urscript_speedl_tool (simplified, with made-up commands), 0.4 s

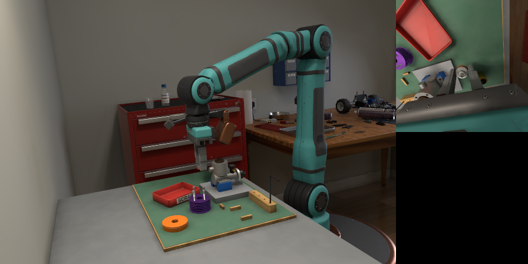R -13 300 961, 0 100 0, -27 0 96, 29. Camera 372, -2 20 98, 100 8 0

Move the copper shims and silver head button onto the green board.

speedl(in_tool([0.005, 0.023, 0.073, 0.00, 0.00, 0.00]), a=5)
rq_move(194)
